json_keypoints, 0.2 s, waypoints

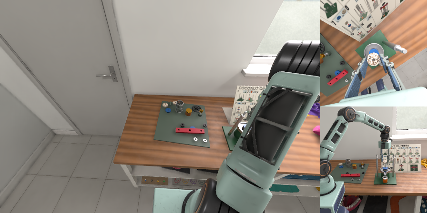R 473 -379 191, 1 0 -100, -43 -90 0, 44. Base. Camera 1 139 737, 70 4 -71, 6 -100 0
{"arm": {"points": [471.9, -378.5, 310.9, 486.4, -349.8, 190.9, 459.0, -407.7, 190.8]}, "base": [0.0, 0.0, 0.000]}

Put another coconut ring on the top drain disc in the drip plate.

{"arm": {"points": [471.8, -378.5, 281.5, 485.9, -350.5, 161.6, 459.3, -406.9, 161.5]}, "base": [-0.1, -0.1, 0.000]}
